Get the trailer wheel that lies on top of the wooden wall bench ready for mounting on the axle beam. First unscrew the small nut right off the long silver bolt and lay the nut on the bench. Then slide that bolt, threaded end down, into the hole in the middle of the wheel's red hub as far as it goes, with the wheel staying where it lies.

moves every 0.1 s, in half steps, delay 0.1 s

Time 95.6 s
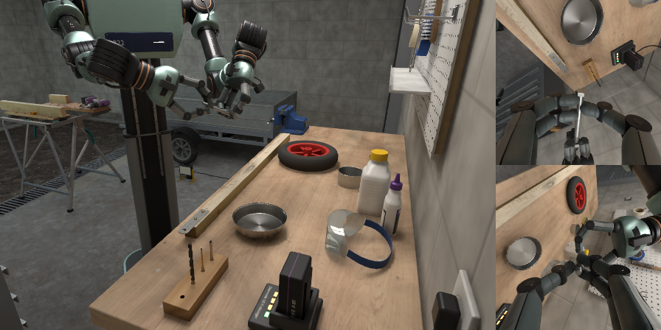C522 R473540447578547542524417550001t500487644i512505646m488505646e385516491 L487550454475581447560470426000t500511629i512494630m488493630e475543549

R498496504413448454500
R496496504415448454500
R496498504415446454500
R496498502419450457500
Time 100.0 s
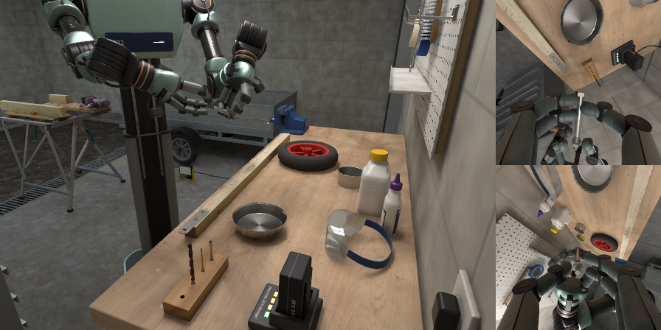C522 R473540447578548541440535572019t500482645i512517646m488518647e385516491 L487550454475581447560470426000t500511629i512494630m488493630e475543549

hold
hold
Ri500499501m500498500
R498496504496498500500t500504501i500496501m500495500
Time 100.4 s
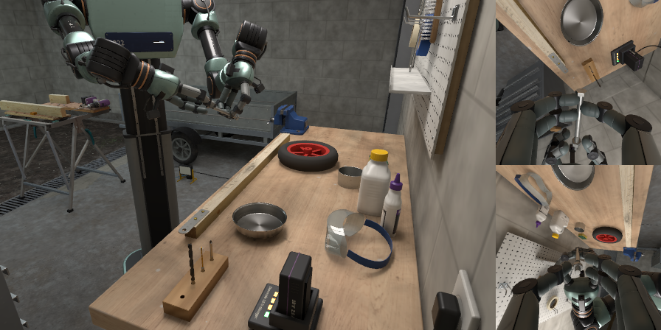C522 R473540447577548542442529576019t500482645i512517647m488518647e385516491 L487550454475581447560470426000t500511629i512494630m488493630e475543549

R498496504496498498500i500495500m500495500
Rt500504501i500494500m500494500
R496496504498498498500t500506500i500494500m500494500
Rt500501500i500494500m500494500
